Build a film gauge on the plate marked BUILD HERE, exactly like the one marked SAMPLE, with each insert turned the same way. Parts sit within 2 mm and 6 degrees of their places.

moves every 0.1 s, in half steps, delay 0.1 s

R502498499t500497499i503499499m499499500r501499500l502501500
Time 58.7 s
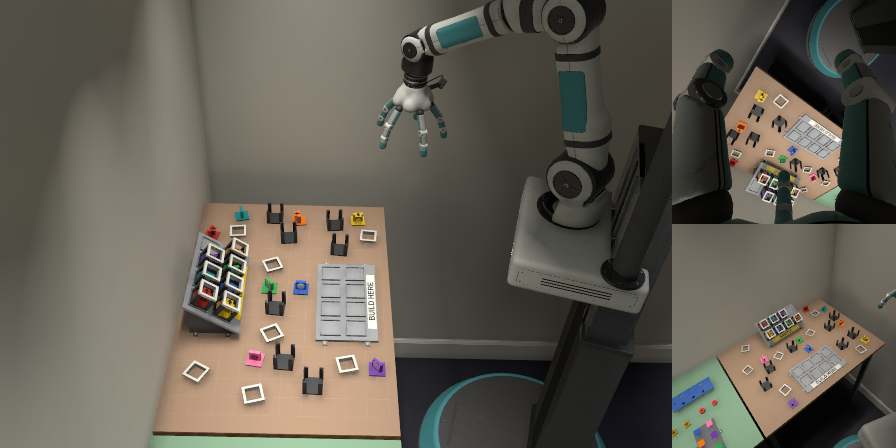C541 R555760645500600500471500404158t500410647i585472647m553573647r447573647l415472647e622649586

Rt500483490i511497494m497496501r503496501l504502501
Rt500481488i512496493m492488504r508488504l514504504
Rt500481487i512496493m492488504r508488504l514504504
Rt500484488i512496493m492488504r508488504l514504504
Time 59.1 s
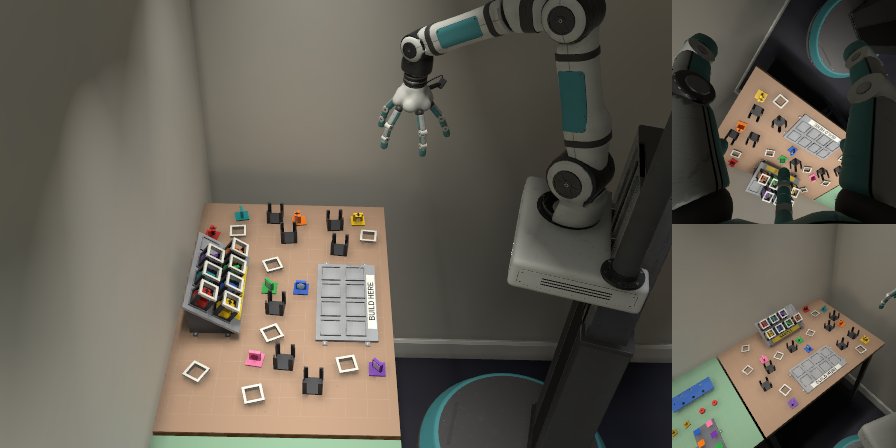C541 R555760645500600500471500404158t500394637i595469642m548566649r452566649l422475649e621649586

Rt500490492i511496493m491488503r509488503l514505503
Rt500494495i509497493m491488502r509488502l514505502
Rm491488502r509488502l514505502
Ri504499496m491488501r509488501l514505501
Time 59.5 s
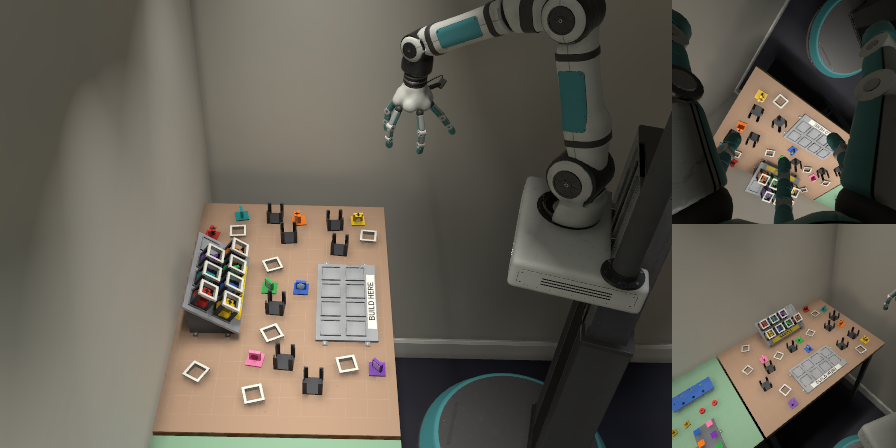C541 R555760645500600500471500404149t500382628i607465634m538552652r462552652l439480652e621649586

Ri504499496m492490500r509488500l512504500
Rr509488499
Rm496495499r509488499l506502499
Rm497496499r508489498l505501499
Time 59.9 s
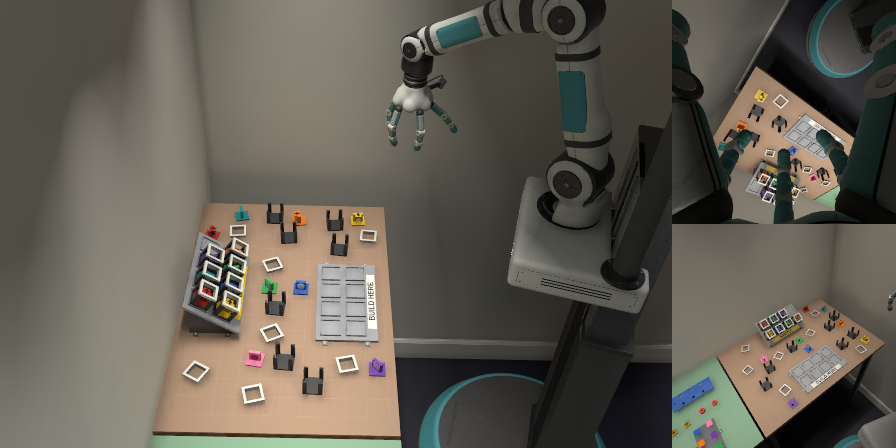C541 R555760645500600500471500404128t500382628i611464630m530541653r472538653l452484653e621649586

Rm497496498r508489497l504501498
Rm498496499r508489497l504501499
Rm498497498r508489496l504501498
R504498500m498497498r508489495l504501498
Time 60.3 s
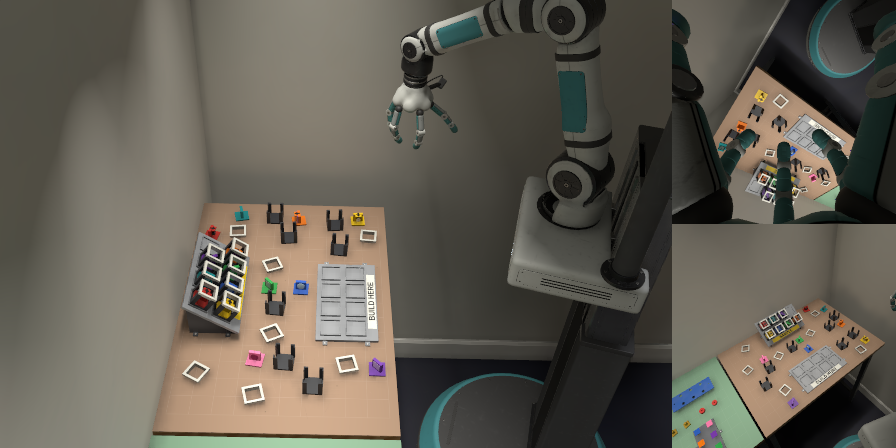C541 R555760645500600500471500404114t500382627i611464630m527537651r481525650l457486651e621649586

Rm498497498r508489495l504501498
R504498500m497497498r508490495l504502498
Rm497497498r507490494l504502498
Rm497497498r507490494l504502498
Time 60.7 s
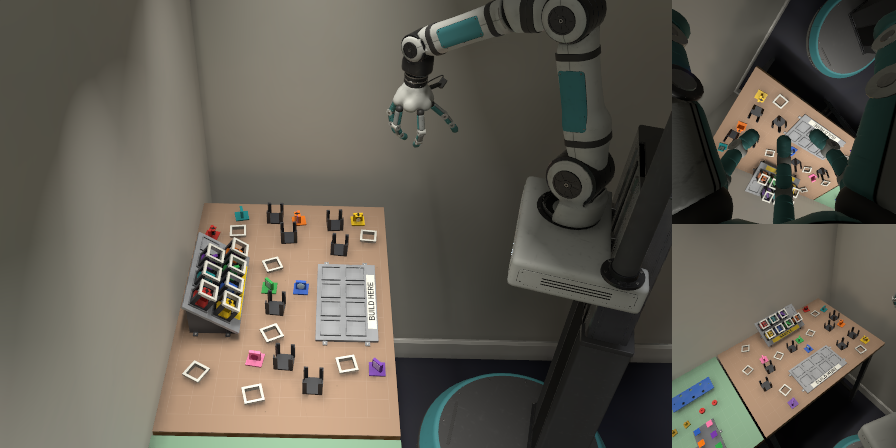C541 R555760645500600500471500404101t500382627i611464630m524533649r491513644l462487649e622648586

Rm498497498r507490492l503501498
Rr507491493 B505500503
Rr506491492 B513500508
Rr506492492 B521500514
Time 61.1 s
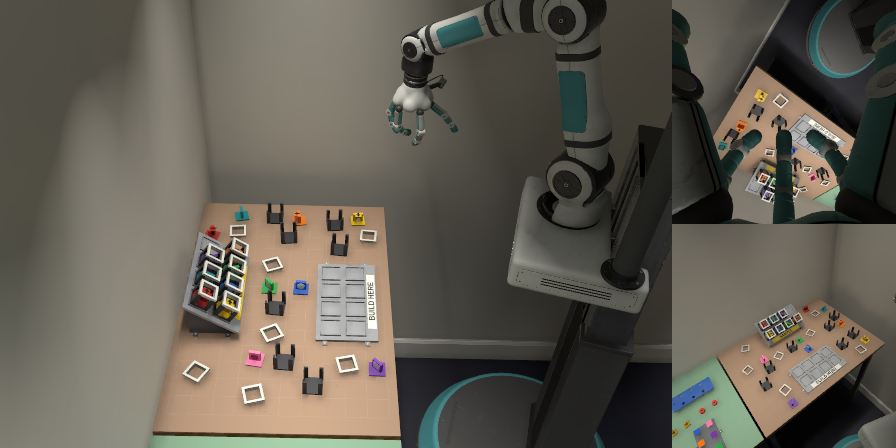C541 R554760645500600500471500404089t500382627i611464630m521530647r499502636l465489647e621648586

Rr506492491 B528500518
Rr506492490 B535500522
Rr505493490 B541501526
Rr505493490 B545501529
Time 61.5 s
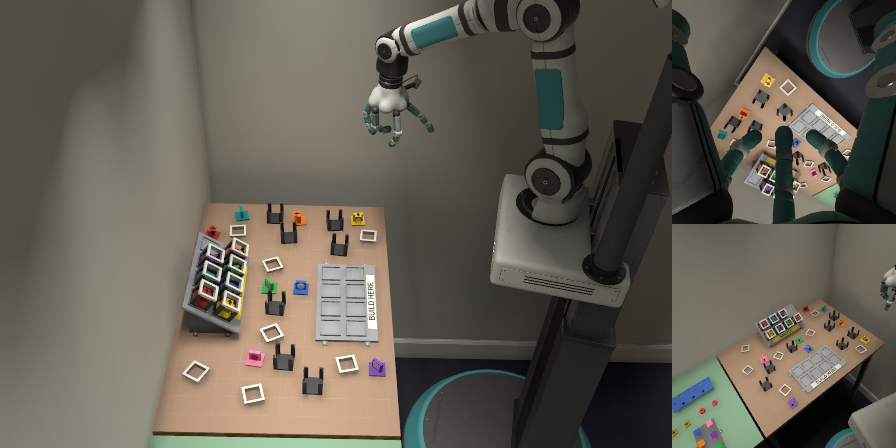C541 R536760642500600500477500403094t500382627i611464630m521530646r505492625l465489646e609648587

Rr505494489 B548501531
Rr504494489 B550501532
Rr504495489 B550501532
Rr503496490 B548501532
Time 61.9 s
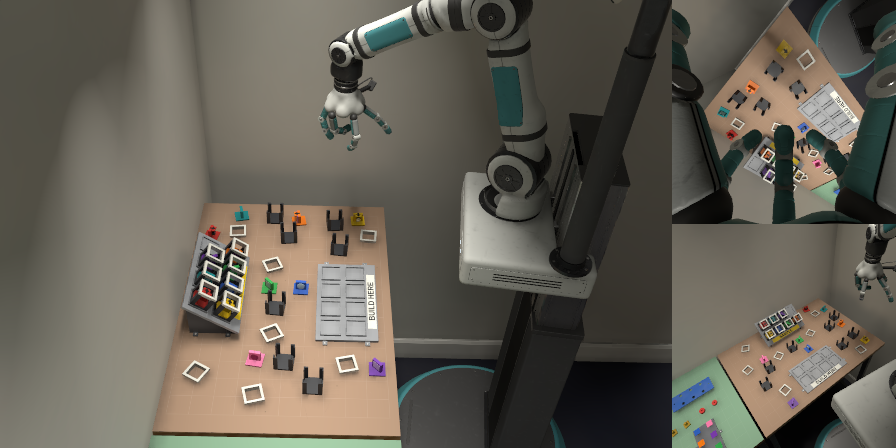C541 R511760637500600500485500401099t500382627i611464630m521530646r510486615l465489646e586648588

Rr502497492 B546501530
Rr501499493 B542501527
Rr500500495 B537501524
Rr500500495 B531500520
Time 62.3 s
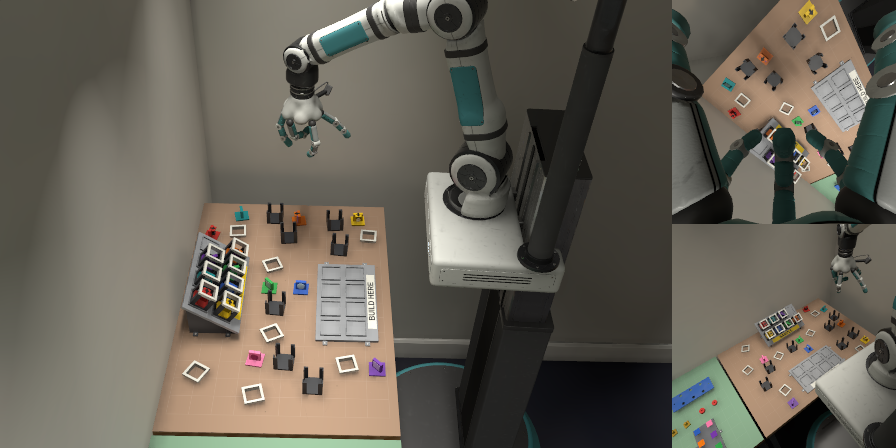C541 R483760627500600500495500400102t500382627i611464630m521530646r513482603l465489646e564648587

Rr500500495 B524500516
Rr500500495 B516500511
B508500505
Rr499501496
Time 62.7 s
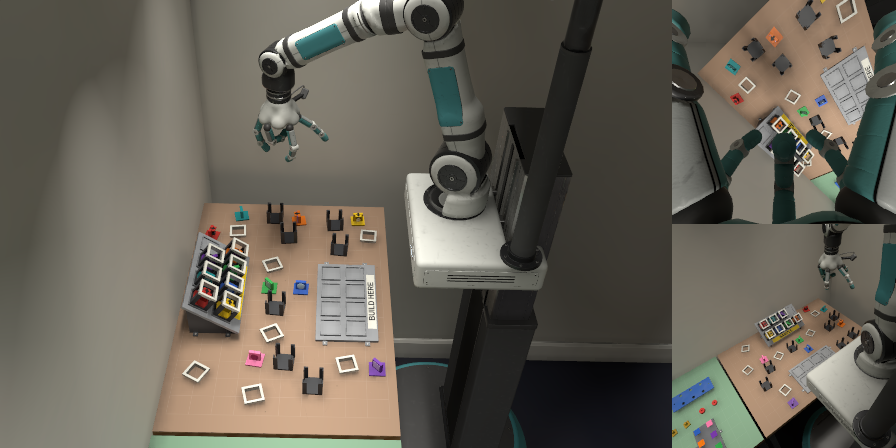C541 R471760623500600500500500400102t500382627i611464630m521530646r513482597l465489646e553648585

Rr499501496
hold
hold
hold
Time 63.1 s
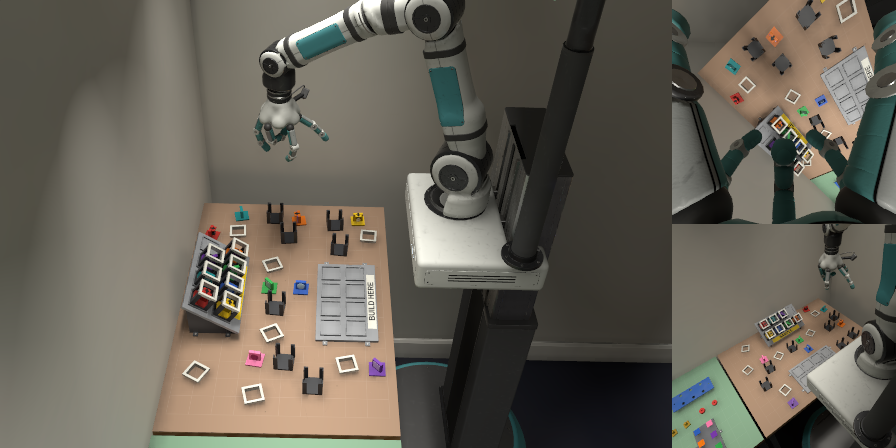C541 R471760623500600500500500400101t500382627i611464630m521530646r512483593l465489646e552648585

hold
hold
Re495490503
R503500501e491482504
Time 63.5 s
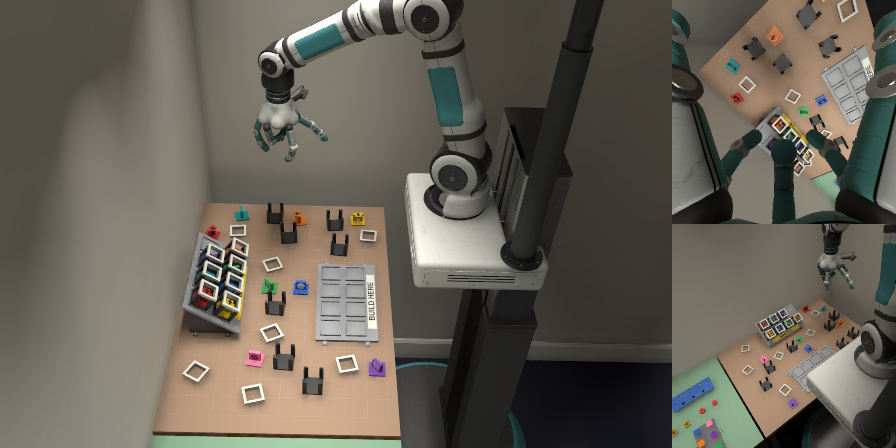C541 R471760623500600500500500400101t500382627i611464630m521530646r512483593l465489646e552648585

Re487478506
Re487478506
Re486474507
Re484472508
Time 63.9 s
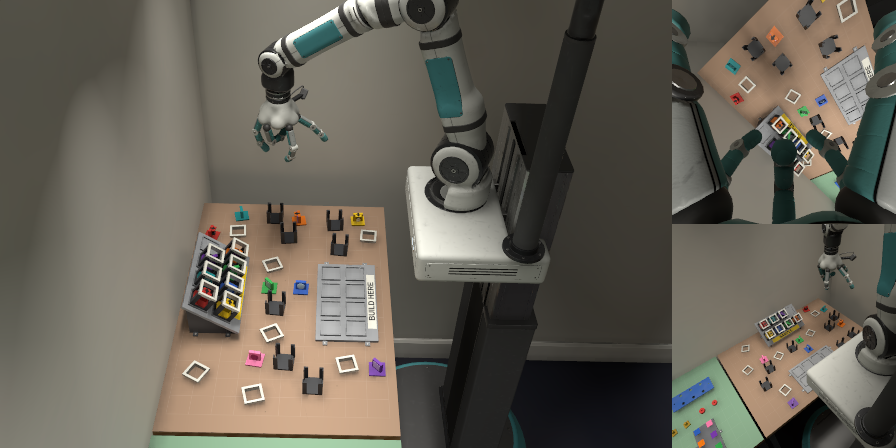C541 R471760623500600500500500400101t500382627i611464630m521530646r512483593l465489646e550644586

Re482470508
Re480470509
Re480468509
Re480468509
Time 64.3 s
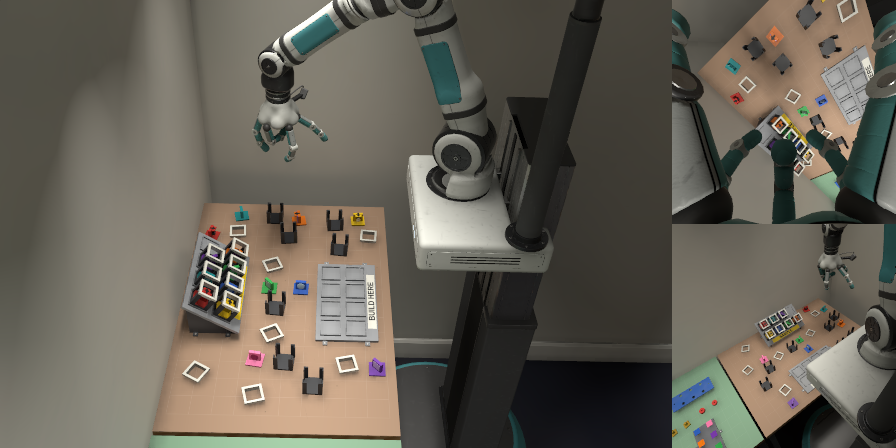C541 R471760623500600500500500400101t500382627i611464630m521530646r512483593l465489646e546638588

Re478470510
Re478470510
Re478470510
Re478472510
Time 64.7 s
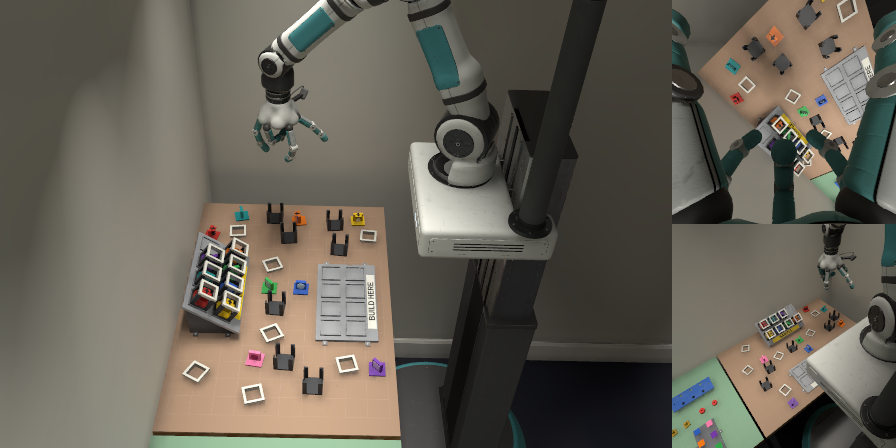C541 R471761623500600500500500400101t500382627i611464630m521530646r512483593l465489646e541631590

R504498500e480474509
Re484478508
Re486482507
Re487486506
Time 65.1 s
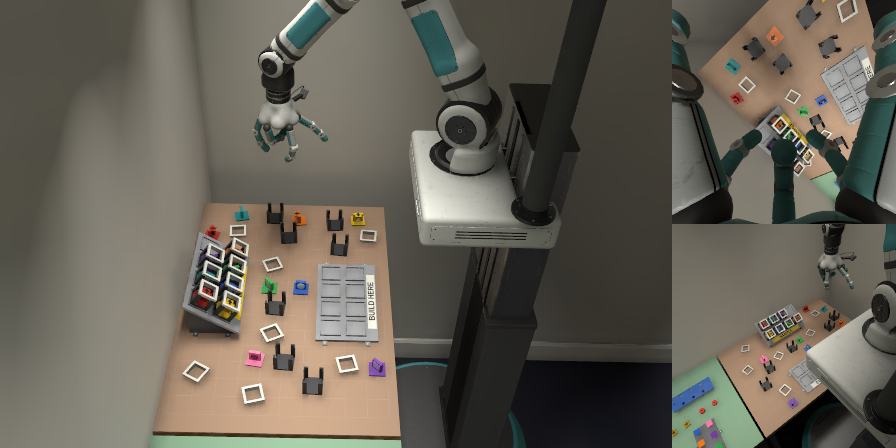C541 R471761623500600500500500400101t500382627i611464630m521530646r512483593l465489646e536625593

hold
R502496499e495492503
hold
hold
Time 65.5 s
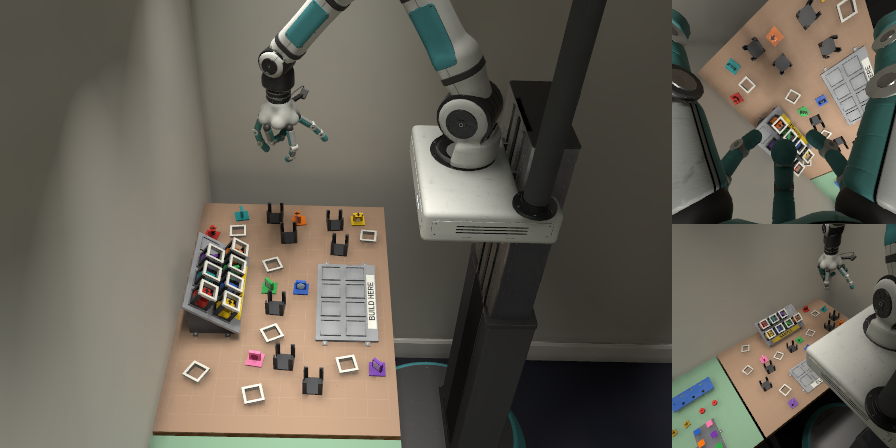C541 R471760623500600500500500400101t500381627i611464630m521530646r512483593l465489646e534623594

hold
R503498501
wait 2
R513508499500498500500
R529526495500494500500
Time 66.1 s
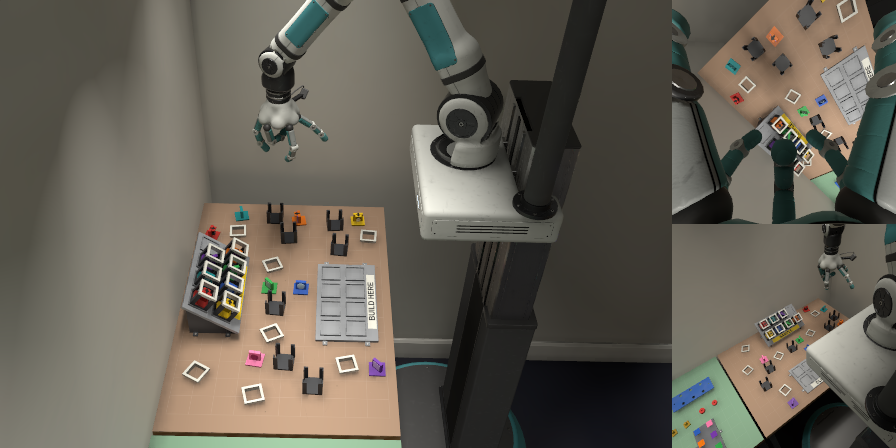C541 R471760623500600500500500400101t500381627i611464630m521530646r512483593l465489646e534623594

R544552495500488500500
R556578492500482500500
R564594490500476500500
R566600491501474502500
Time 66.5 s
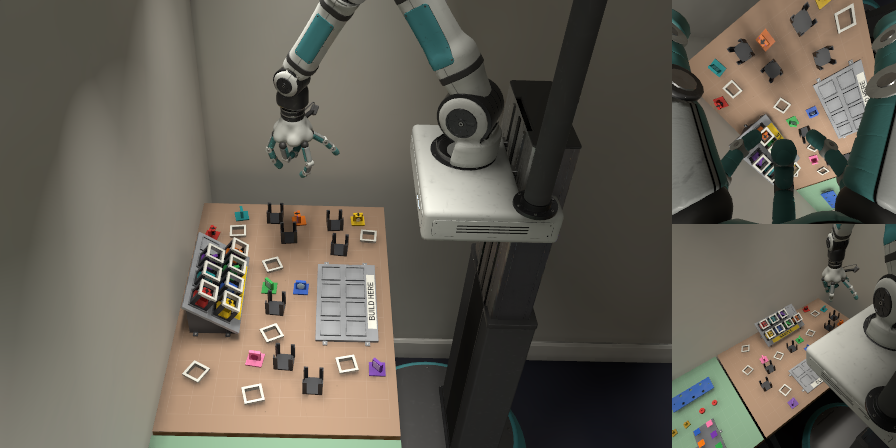C541 R481775621501600500511500401101t500381627i611464630m521530646r512483593l465489646e531625596

R568600490501474502500
R567600488500472500500
R567600488500472500500
R568600490500474500500
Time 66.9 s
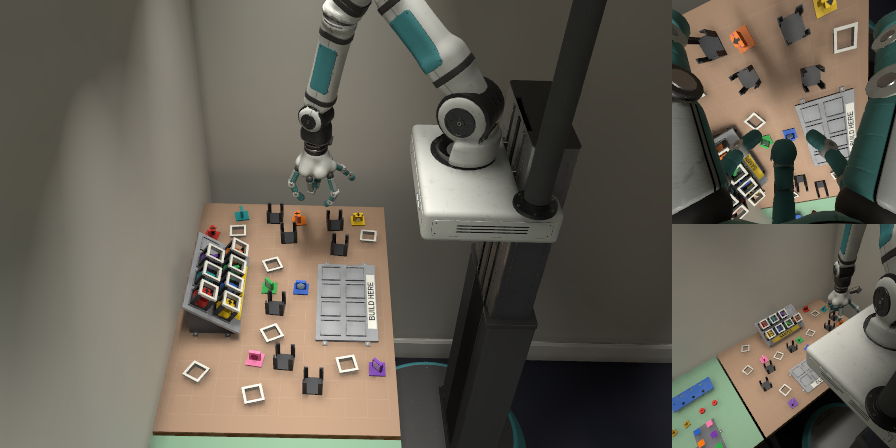C541 R496798619500600500532500405101t500381627i611464630m521530646r512483593l465489646e521635604

R564594490501478502500
R558586491501482502500
R545570492500488500500
R529550495500494500500
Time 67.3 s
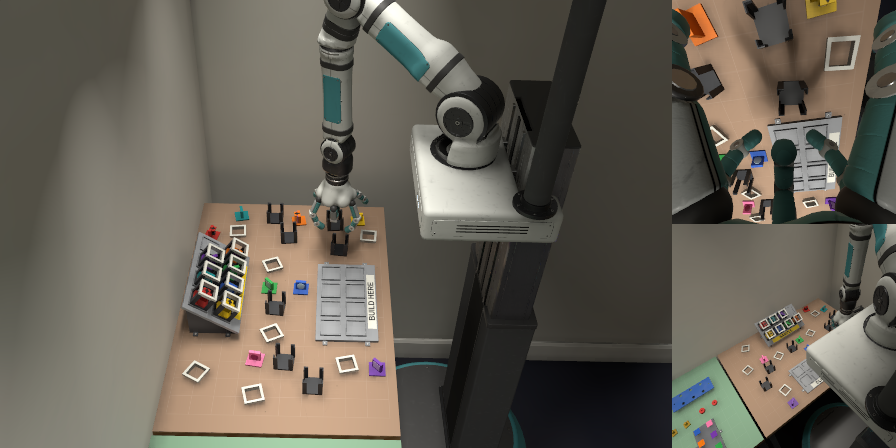C541 R509818617500600500547500412101t500381627i611464630m521530646r512483593l465489646e512652614

R514528498500496500500
R506510499
hold
hold
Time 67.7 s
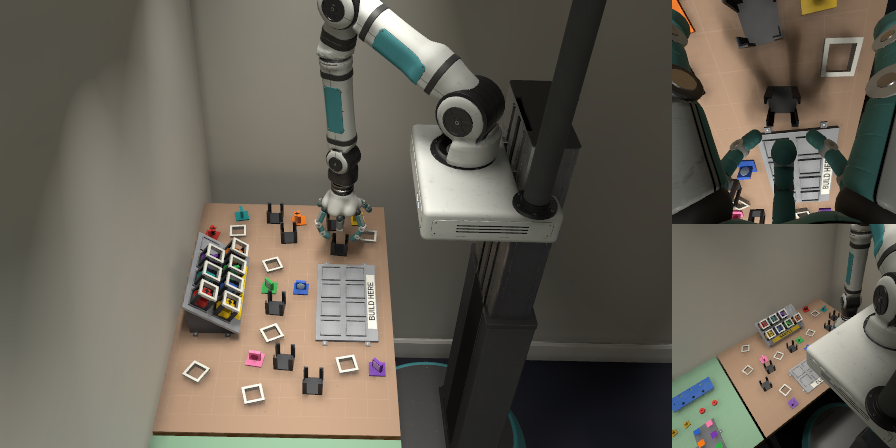C541 R512824616500600500549499413101t500381627i611464630m521530646r512483593l465489646e510659618

R499512498
R497526499
R499530498
R502524499
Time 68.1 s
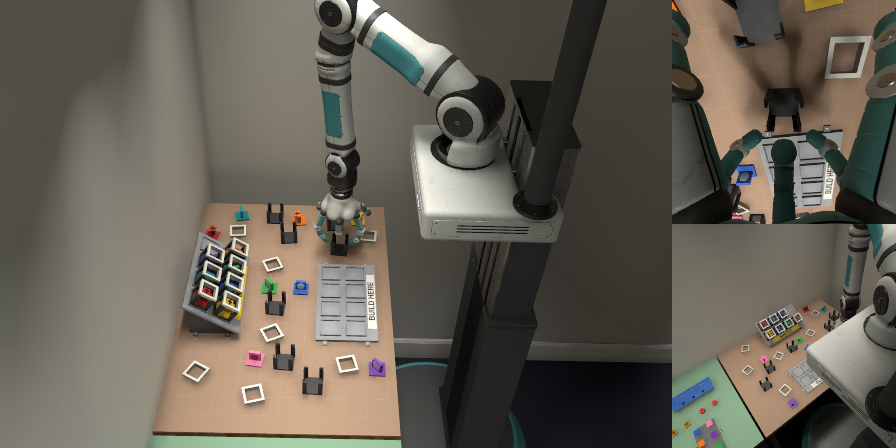C541 R511828616500600500549500413101t500381627i611464630m521530646r512483593l465489646e508663618

R502514499
hold
R502498499501500502500
hold
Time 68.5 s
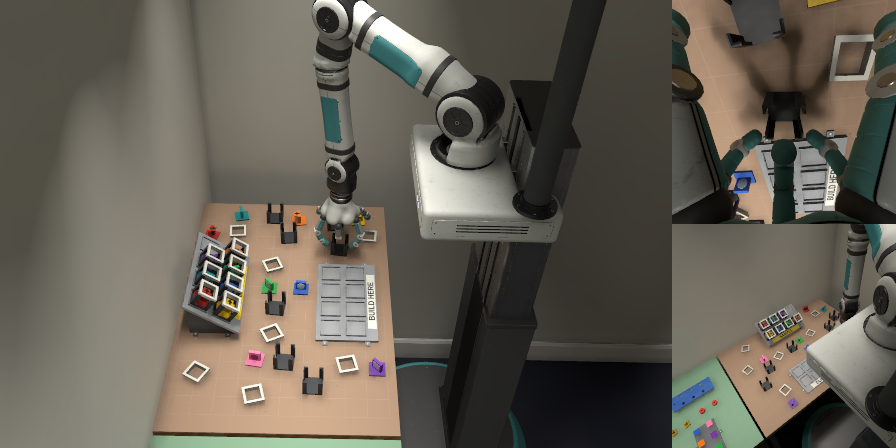C541 R511831616500600500549500413101t500381627i611464630m521530646r512483593l465489646e507666619

hold
Rm496495501l506502501
hold
Rm496494500l506502500
Rm496495499l506502499
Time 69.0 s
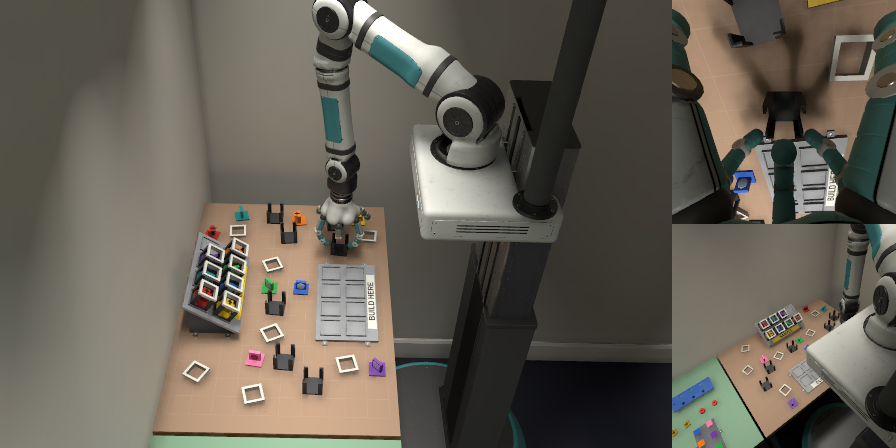C541 R511830616500600500549500413099t500381627i611464630m519527647r512483593l468490647e507666619

Rm496493499l508502499
Rm495493498l509503498
Rm494492497l509503498
Rm492492496l510505496
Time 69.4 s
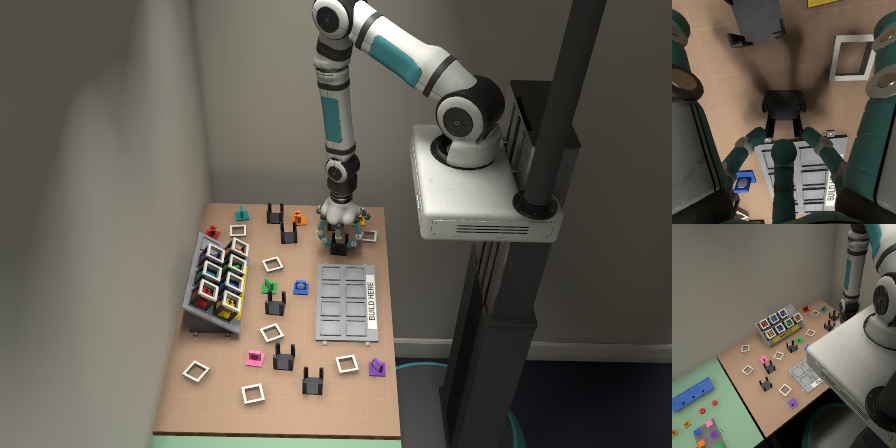C541 R511830616500600500549500413097t500381627i611464630m519524648r512483593l472490648e507666619

Rm490492495l511507495
Rm488492495l511508495
hold
hold
R502488499
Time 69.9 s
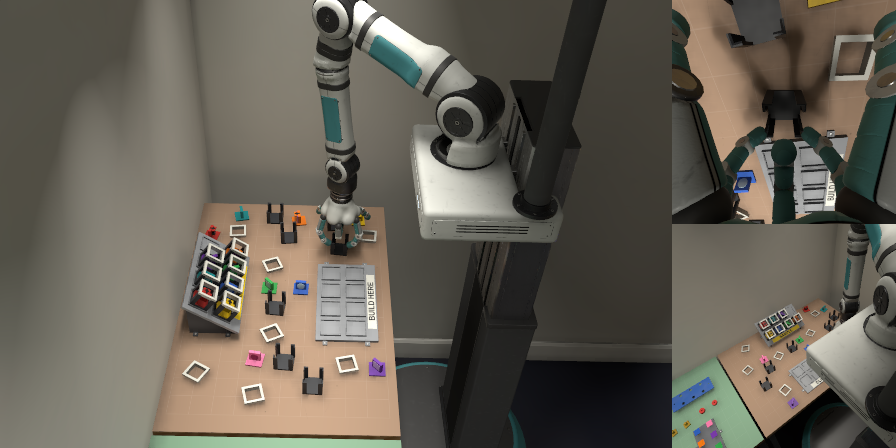C541 R511830616500600500549500413097t500381627i611464630m518524648r512483593l472490648e507666619

R503474496
R510458480500498500500
R518450458500496500500
R530464433500492500500
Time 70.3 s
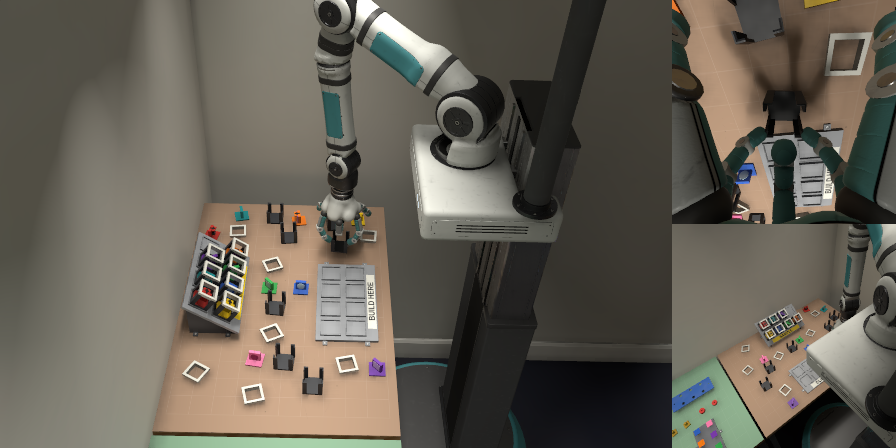C541 R511827616500600500549500413097t500381627i611464630m518524648r512483593l472490648e508661617

R537484414500488500500
R535500415500488500500
R531510428500490500500
R522518452500494500500
